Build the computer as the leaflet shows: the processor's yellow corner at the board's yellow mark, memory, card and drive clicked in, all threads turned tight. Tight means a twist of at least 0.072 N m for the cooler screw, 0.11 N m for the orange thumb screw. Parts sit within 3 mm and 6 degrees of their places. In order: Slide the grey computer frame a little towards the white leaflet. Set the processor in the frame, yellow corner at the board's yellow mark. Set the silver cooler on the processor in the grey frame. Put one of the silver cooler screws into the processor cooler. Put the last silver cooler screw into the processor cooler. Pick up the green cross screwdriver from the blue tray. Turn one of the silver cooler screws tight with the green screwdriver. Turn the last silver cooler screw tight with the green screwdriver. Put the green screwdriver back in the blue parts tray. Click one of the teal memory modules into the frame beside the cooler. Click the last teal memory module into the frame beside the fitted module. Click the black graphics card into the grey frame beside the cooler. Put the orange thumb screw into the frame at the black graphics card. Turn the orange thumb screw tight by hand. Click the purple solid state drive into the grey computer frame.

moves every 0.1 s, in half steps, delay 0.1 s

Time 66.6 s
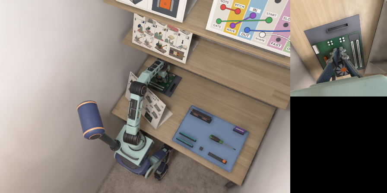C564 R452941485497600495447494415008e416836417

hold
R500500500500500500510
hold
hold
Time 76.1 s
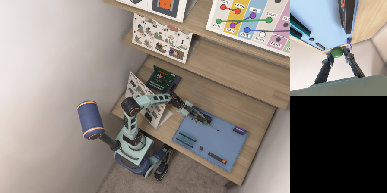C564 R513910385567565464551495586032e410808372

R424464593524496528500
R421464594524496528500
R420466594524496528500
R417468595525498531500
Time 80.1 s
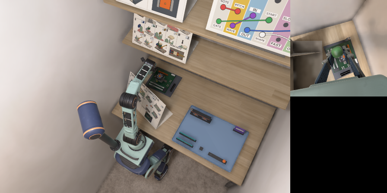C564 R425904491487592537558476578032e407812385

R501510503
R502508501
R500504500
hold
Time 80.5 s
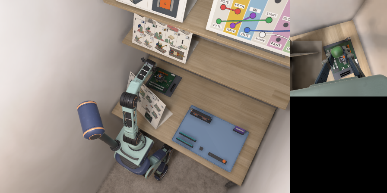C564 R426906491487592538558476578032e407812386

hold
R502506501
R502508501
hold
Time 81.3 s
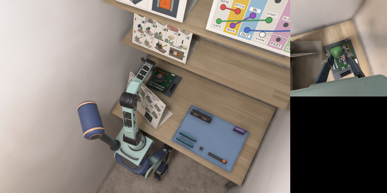C564 R425906491488592537558476578032e407812386

R504508501488504487500
R501508503486506482500
R502508501484506479500
R504508501484506479500
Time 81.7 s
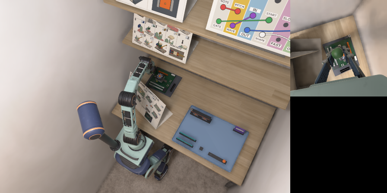C564 R425905492497595530558477578032e404813389

R504508501486506482500
R504508501489506485500
R504510501492504488500
hold
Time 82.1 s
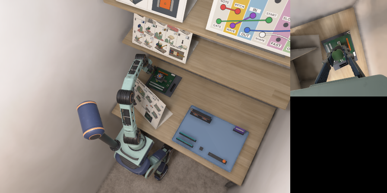C564 R424905492508597521559478578032e401815393

R504510500499500497500
hold
hold
hold
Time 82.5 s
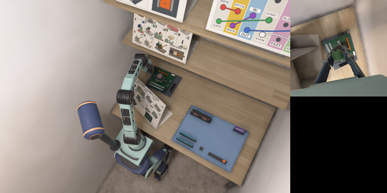C564 R425905492509597521558478578031e400815394

R504510501503544508500
R503508503508588518500
R501508503509604521500
R499508502509604521500
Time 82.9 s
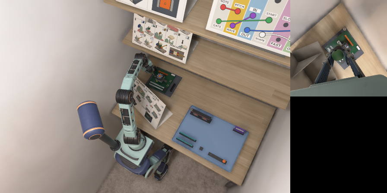C564 R425905492509597520587482546031e399815394

R499508502509602521500
R502508501509604521500
R500508500510604523500
R500508500510604523500e476504508
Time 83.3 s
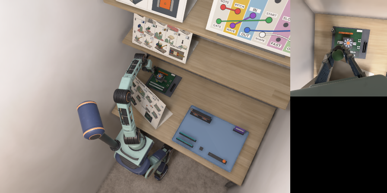C564 R425905492510597520595496470031e396815395

R500508500509604523500
R497508501509604523500
R498508499510604523500
R498508499510606523500
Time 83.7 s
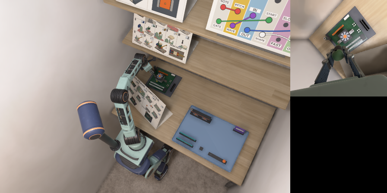C564 R425905492510597521546514412031e391816396

R497508501509604523500
R497508501509602523500
R498508499510602523500
R498508499510604523500
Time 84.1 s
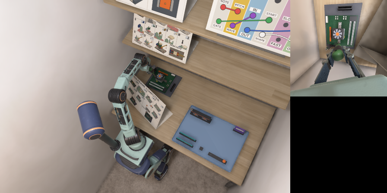C564 R425905492511597520468523408031e387817397

R497508501510604525500
R497508501510606525500e471512515
R496508500510604523500
R494508500509602523500
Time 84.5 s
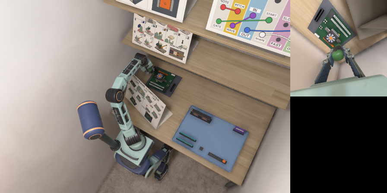C564 R425905492510597521410518461031e382818399

R495508502510604525500
R495508502509594523500
R495508502505558515500
R495508502502522507500
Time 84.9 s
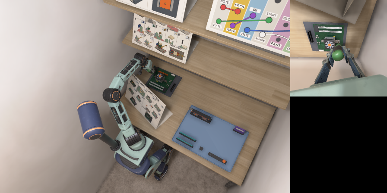C564 R425905492512597520405505531031e376821401

hold
hold
hold
R494496498
R493484495501492503500
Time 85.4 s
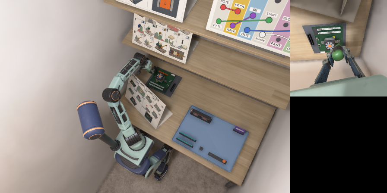C564 R425905492512597520407504535031e375822402

R493482495496454494500
R493482497492412486500
R496488499490394481500
R499500502491394479500
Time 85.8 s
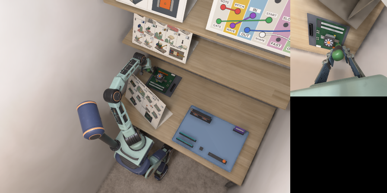C564 R424903491510597520401512491031e378819399

R497500501491396479500
R498498499490392477500
R498500499490392477500
R496500499489394479500
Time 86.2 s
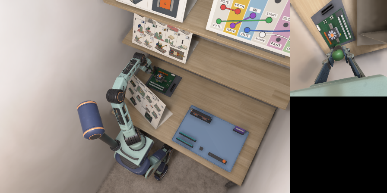C564 R423903492510597520441522422031e384817397

R499500497489394479500
R499500497490392477500
R499500497491392477500
R499500497491394477500
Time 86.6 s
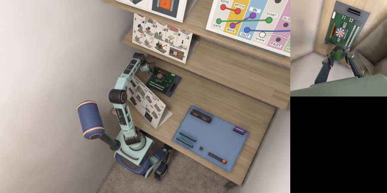C564 R423903491510597520520518404031e388816395

R501500498489394479500
R501500498489394479500
R501500496490394477500e510498495
R501500496490394477500
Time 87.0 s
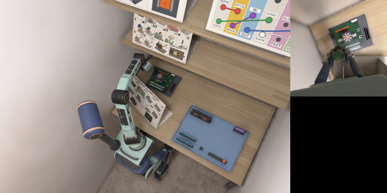C564 R423903491510597520586502449031e393815394

R501500498490394477500
R504500500490394477500
R503500499489392479500
R503498499489394479500
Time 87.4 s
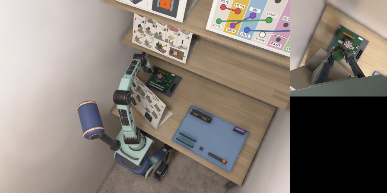C564 R423904490510597520595485528031e396814393

R503498499490392477500
R502500501490392477500
R502500501490392477500
R504500501490392477500
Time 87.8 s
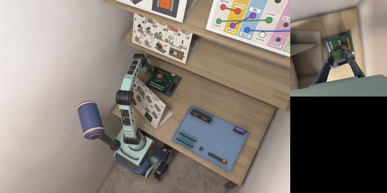C564 R424904490510597520541478588031e400814392

R502498501490392477500
R501498503489394479500
R501500503489394479500
R502500501490392477500
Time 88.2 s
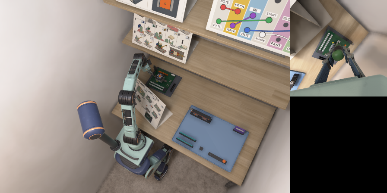C564 R424903491510597520460485590031e403814392

R499500502490394477500
R499498502489400479500e508502501
R499500502492438486500
R499500502499478497500
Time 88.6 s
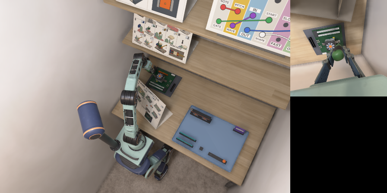C564 R424903491510597520408502539031e406815392

hold
R501498498500500500500
hold
hold
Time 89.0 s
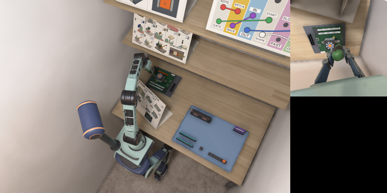C564 R424903491510597520406502535031e407815391

hold
R503502503
R505502504
R504502501
hold
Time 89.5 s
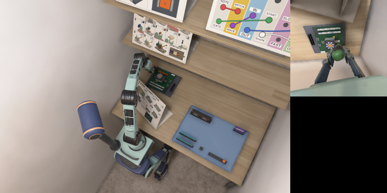C564 R425904492510597520406502535031e407815392

hold
hold
R500502500
R502506501
R501508503
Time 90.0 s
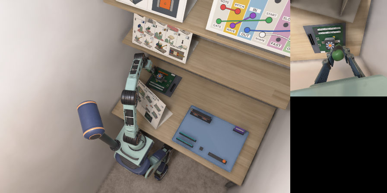C564 R425904492510597520406502535031e407815392

R501508503
hold
hold
hold
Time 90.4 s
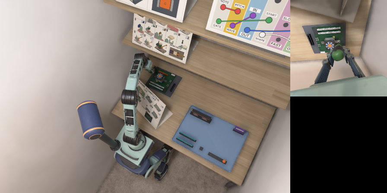C564 R425905492510597520406502535031e407815393

R502504501
R502506501
hold
hold
R502506501503546508500
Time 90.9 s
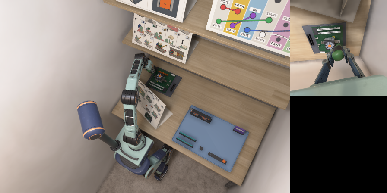C564 R425905492509597520406502535031e407815393

R504506501508590518500
R502508501511608521500
R502508501511610521500
R502508501511610521500
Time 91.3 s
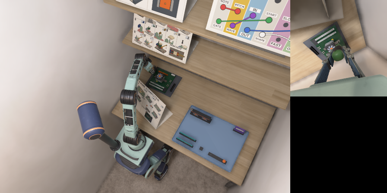C564 R425905492509597520437490577031e405815393

R502508501511608521500
R500508500510610523500
R500508500510610523500e476500506
R500508500511608521500
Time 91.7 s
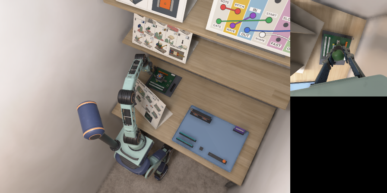C564 R425906492509597520516478596031e402815393

R498508499509608521500
R498508499510608523500
R498508499510608523500
R498508499509608523500
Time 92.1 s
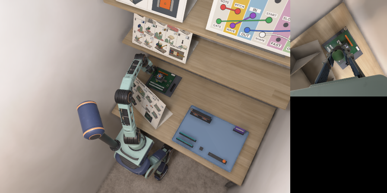C564 R425906491510597521584481550031e397815394

R497508501509608523500
R497508501510610523500
R496508500510610523500
R497508501510608525500e476506512
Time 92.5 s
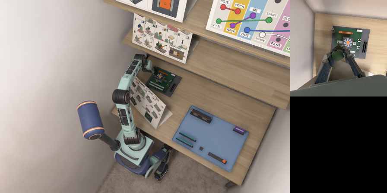C564 R425906491510597521596496471031e394815395

R497508503510608525500
R496508505510608525500
R496508505510608523500
R497508503510608523500
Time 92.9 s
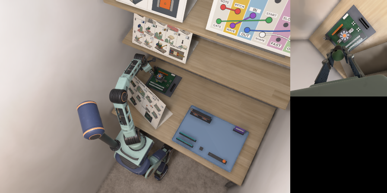C564 R424906492510597520543514411031e389816396

R499508504510608523500
R499508504510608525500
R500508504510610525500
R499508502510608523500e471514515
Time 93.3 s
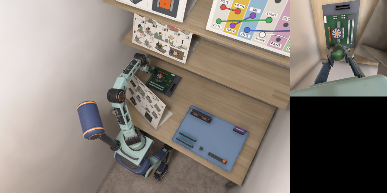C564 R424906492510597520462523410031e384818398

R499508502510610523500
R499508502510608523500
R499508502510608525500
R499508502510608525500
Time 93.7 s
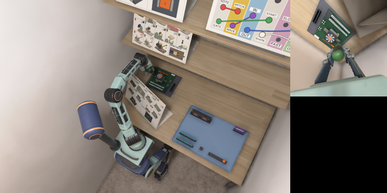C564 R425905492511597521406517469031e379820401

R497508501509600523500
R497508501505562515500
hold
R497508503
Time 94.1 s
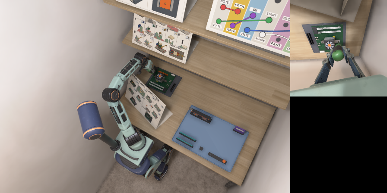C564 R425905492511597520407503536031e374823403

hold
hold
R494496498
R493484497499492502500
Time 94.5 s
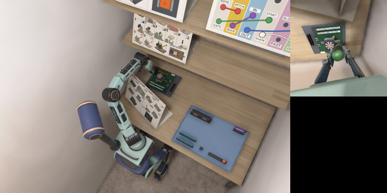C564 R425905492511597520407503537031e374823403

R493482497496456494500
R494486500493414485500
R497498501491398479500
R496500500489394479500
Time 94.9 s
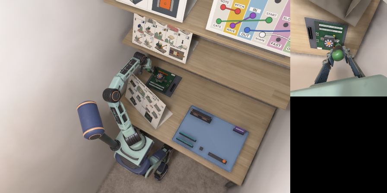C564 R424903492510597520401509504031e377821401

R496500499490394477500
R496500499491394477500e517490489
R495500496491392479500
R497500497489394479500
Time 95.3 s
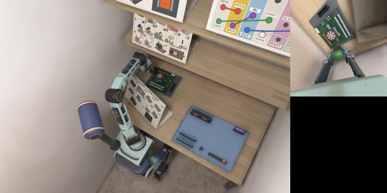C564 R423903492510597520432522430031e382818398

R499500497490394477500
R497500497491396477500
R498500495489392479500
R500502494489392479500
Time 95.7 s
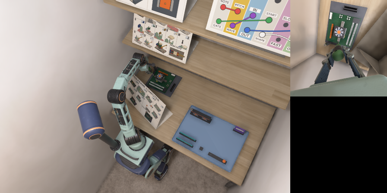C564 R422903491510597521507520402031e386816396

R502502494489394479500
R502500494490394477500
R503500497490394477500
R503500497489394479500
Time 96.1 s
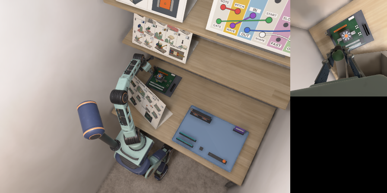C564 R423904490510597520579505439031e391815394

R505498498489392479500
R505498498490392477500
R504500500491394477500
R504500501490392477500e511500498
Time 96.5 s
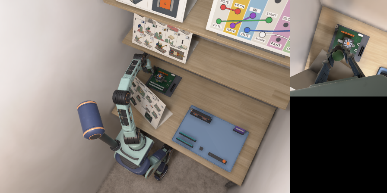C564 R424904490510597520598487515031e395814392

R504498501489392479500
R504498501489394479500
R506498502490394477500
R503498503490392477500
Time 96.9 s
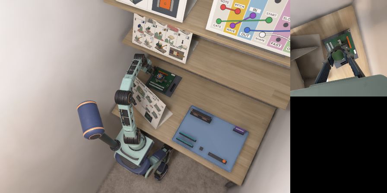C564 R424904490510598520553478582031e399814392

R500500504490394477500
R500500504490392477500
R500498504489394479500
R500498504489396479500
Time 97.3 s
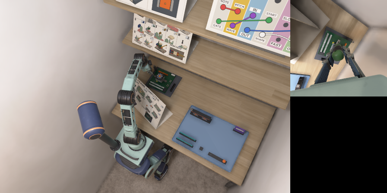C564 R425903491510597520471483594031e402814392

R499500504489394479500
R497500503491400479500e508500501
R499498502494440487500
R500498500498478495500
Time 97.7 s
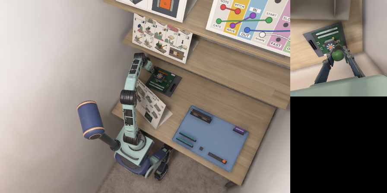C564 R425903492510597520411500546031e405815392

R500500500500496500500
hold
hold
R501502503
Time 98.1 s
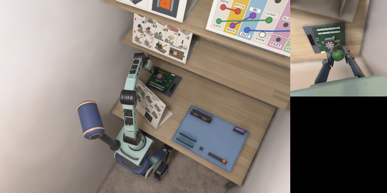C564 R425903492510597520407502537031e406815392

R503504503
hold
hold
R500500500
hold
